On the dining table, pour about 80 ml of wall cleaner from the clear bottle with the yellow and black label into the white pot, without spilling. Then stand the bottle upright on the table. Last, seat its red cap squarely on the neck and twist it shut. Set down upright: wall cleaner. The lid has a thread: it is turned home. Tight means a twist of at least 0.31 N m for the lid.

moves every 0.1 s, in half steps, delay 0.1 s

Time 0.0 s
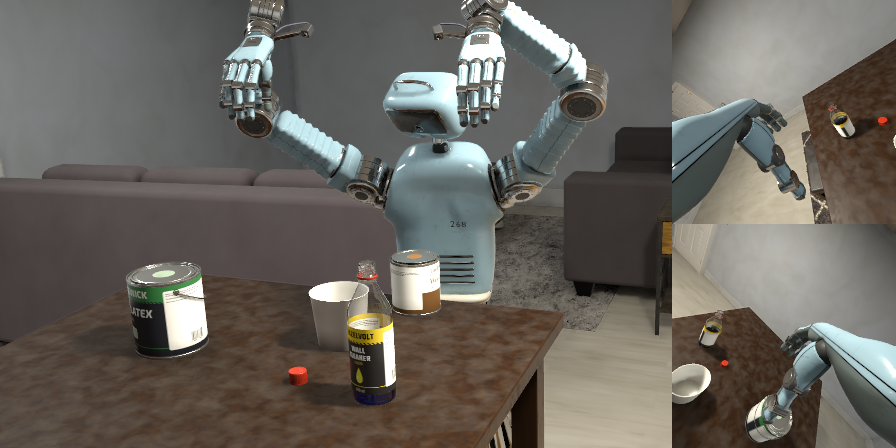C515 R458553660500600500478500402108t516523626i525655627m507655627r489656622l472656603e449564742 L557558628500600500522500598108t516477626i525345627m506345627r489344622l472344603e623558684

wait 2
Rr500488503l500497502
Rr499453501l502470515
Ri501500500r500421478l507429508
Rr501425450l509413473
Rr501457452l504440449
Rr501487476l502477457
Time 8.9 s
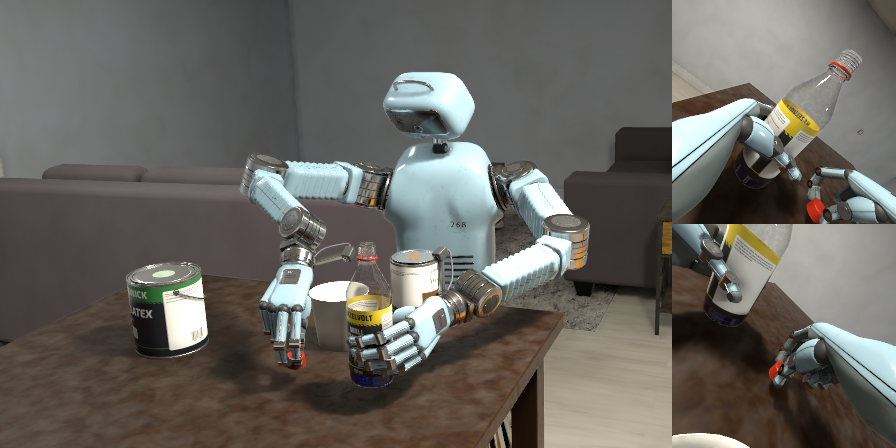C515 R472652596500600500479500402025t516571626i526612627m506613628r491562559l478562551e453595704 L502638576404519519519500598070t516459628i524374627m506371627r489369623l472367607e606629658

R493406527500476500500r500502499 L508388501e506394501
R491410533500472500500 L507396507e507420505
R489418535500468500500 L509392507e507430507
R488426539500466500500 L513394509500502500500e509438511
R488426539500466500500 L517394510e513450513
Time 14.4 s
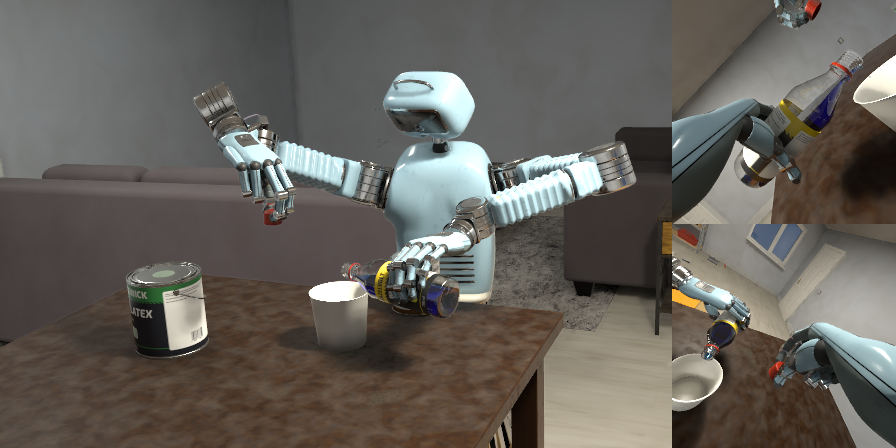C515 R465595620500600500555500416025t516571626i526612627m506613628r491565558l478562551e449583715 L526635604482588457558545567068t516457629i524375627m506371628r488369623l473368606e629595665

L500494502498500498500
L500490502496500496500
L500486504493500495500
L500486504493500491500
Rt503519496m500484495 L500488502495500492500
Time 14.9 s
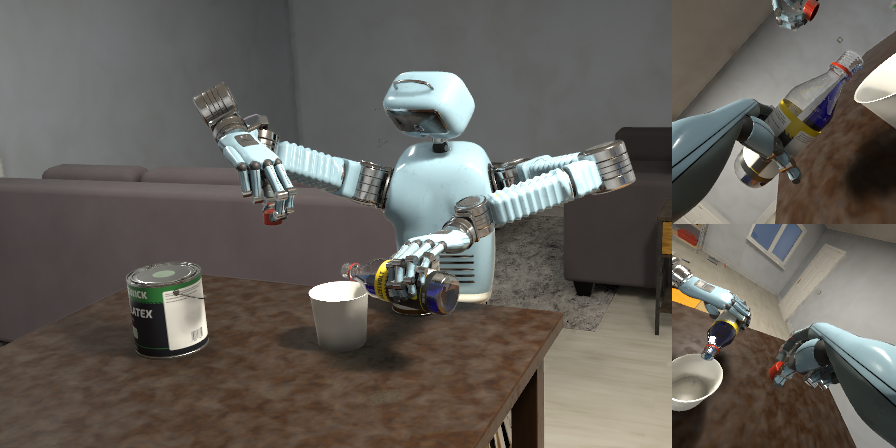C515 R465595620500600500555500416025t516571626i526612627m506613628r491565558l478562551e449583715 L526634604484587454559546566068t516457629i524375627m506371628r488369623l473368606e629594665

L500490502495502494500
hold
hold
hold
L500494502
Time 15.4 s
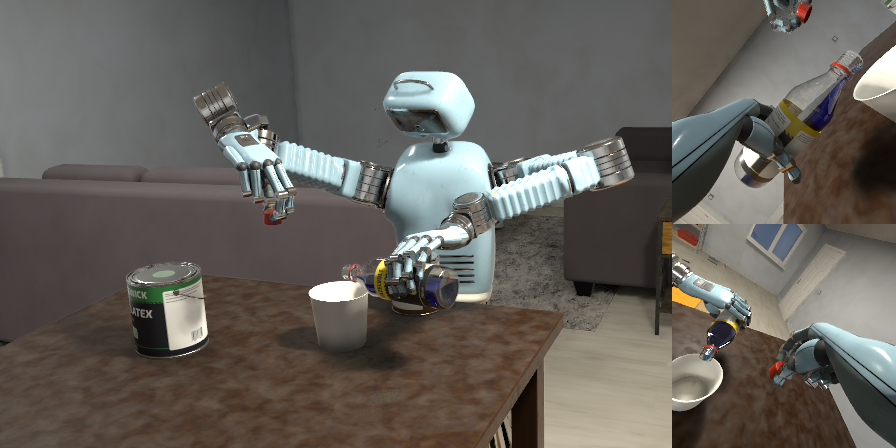C515 R465595620500600500555500416025t517571627i526612627m506613627r491565558l478562551e449583715 L526633604488586451562545564068t516457629i524375627m506371628r488369623l473368606e628592665

L500492502498498498500
L500492502
L498494504
L500494502
hold
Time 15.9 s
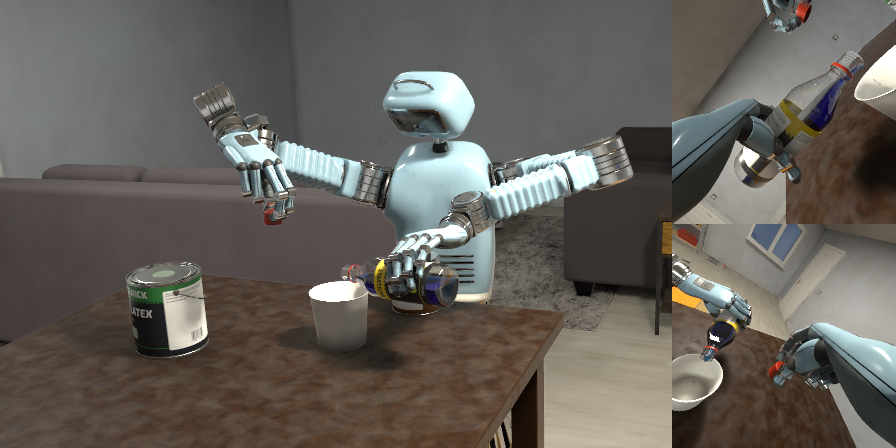C515 R465595620500600500555500416025t517571627i526612627m506613627r491565558l478562551e449583715 L526632604489586450562545564068t516457629i524375627m506371628r488369623l473367606e628592665

hold
hold
hold
hold
hold
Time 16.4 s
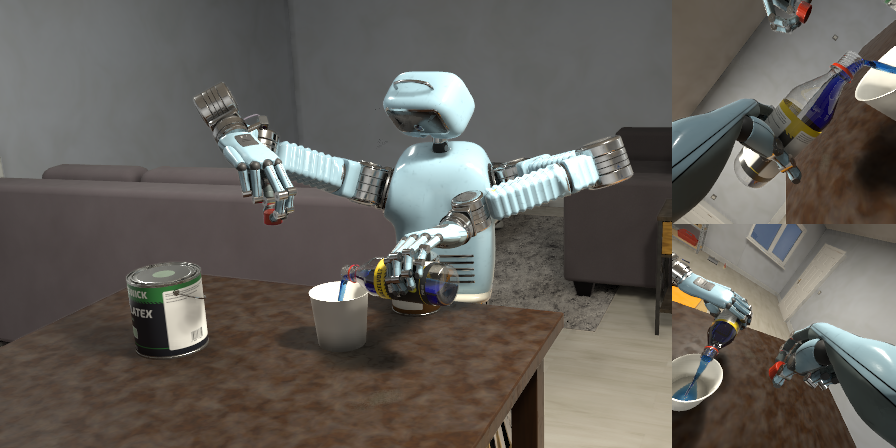C515 R465595620500600500555500416025t517571627i526612627m506613627r491565558l478562551e449583715 L526632604489586450562545564068t516457629i524375627m506371628r488369623l473367606e628592665

hold
hold
L502498502502502502500
hold
hold
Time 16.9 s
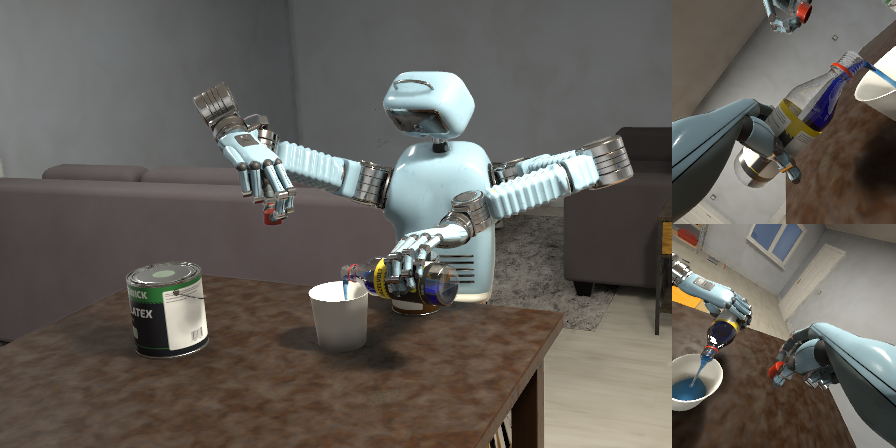C515 R465595620500600500555500416025t517571627i526612627m506613627r491565558l478562551e449583715 L526632604488586450562545564068t516457629i524375627m506371628r488369623l473367606e628592665

L500496502
hold
hold
hold
hold
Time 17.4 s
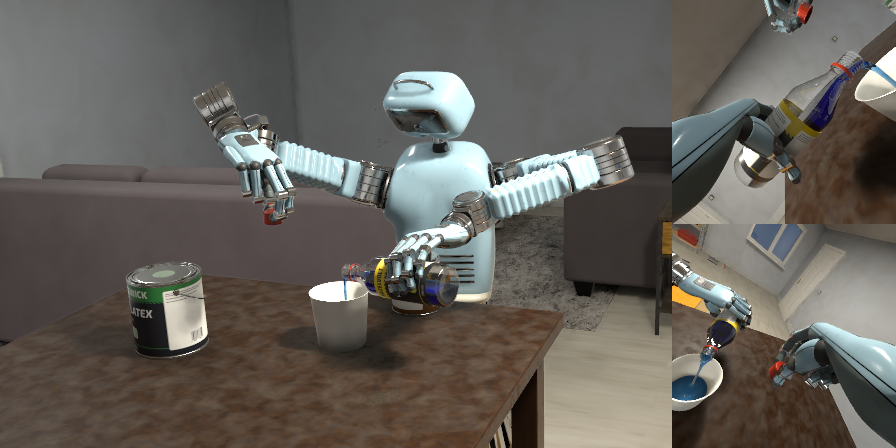C515 R465595620500600500555500416025t517571627i526612627m506613627r491565558l478562551e449583715 L526632604488586451562545564068t516457629i524375627m506371628r488369623l473367606e628592665

hold
hold
L500500502502500504500
L502504502505500506500e504500502
L504510500509500511500e502508500
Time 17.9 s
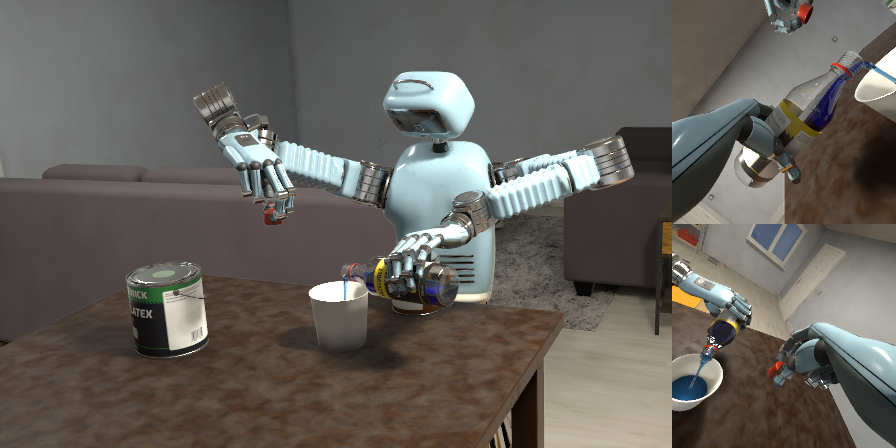C515 R465595620500600500555500416025t517571627i526612627m506613627r491565558l478562551e449583715 L526632604487586451562545564068t516457629i524375627m506371628r488369623l473367606e628592665

L502512502513500515500
L500512502518498520500
L498506504520498524500
L495498509523500526500
L491486511525500526500
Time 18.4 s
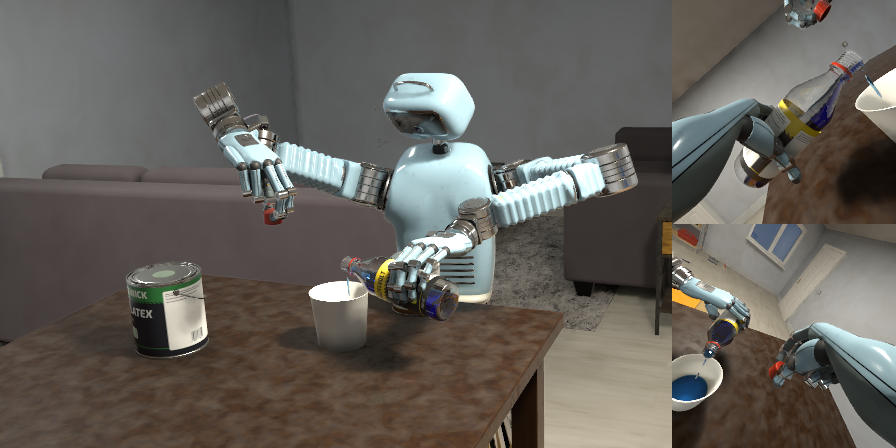C515 R465594620500600500555500416025t517571627i526612627m506613627r491565558l478562551e450583715 L525636605474589463554545571068t516457629i524375627m506371628r488369623l473367606e631596665

L489478513525500526500
L487478515523500526500
L490482517523500526500e506500503
L492484517523500526500
L498490518522502524500
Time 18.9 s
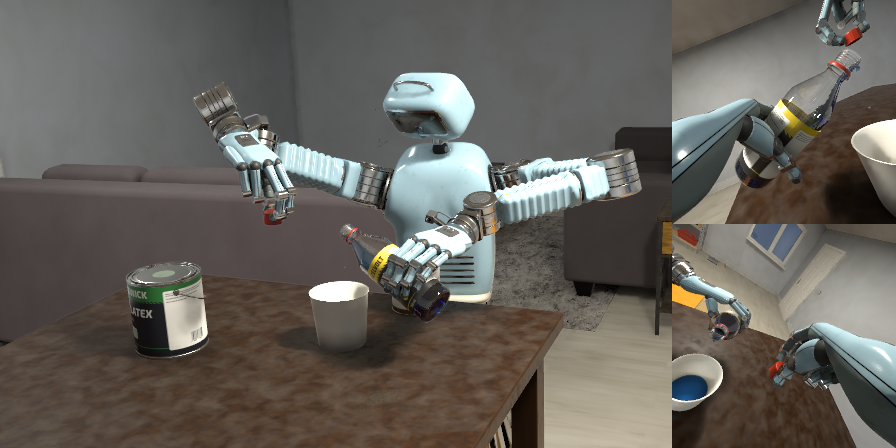C515 R465595620500600500555500416025t517571627i526612627m506613627r491565558l478562551e450583715 L521632609452586484544539581068t516457629i524375627m506371628r488369623l472368606e633598666

L504500518522502524500
L512504519523500526500
L518510520523500526500
L520512520522502524500
R502498502 L520512520522504524500
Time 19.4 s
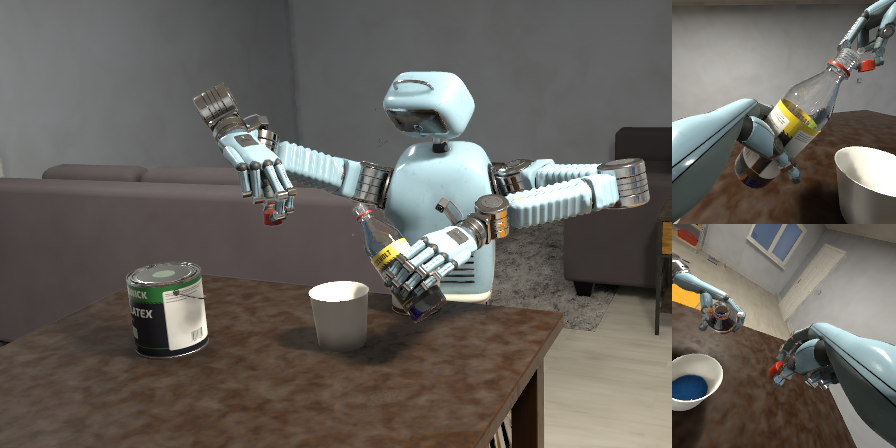C515 R465595620500600500555500416025t517571627i526612627m506613627r491565558l478562551e449583715 L522632615432574502536530588068t516457629i524375627m506371628r488369623l472368606e639604668

R508498503500498500500t501519495 L520510522522502524500
R520498504500494500500 L518508524523502526500
R539498506500488500500 L516504525525502526500
R557496509500482500500 L515504527524502524500
R575496511500478500500e509494491 L515500529522502524500e522526518
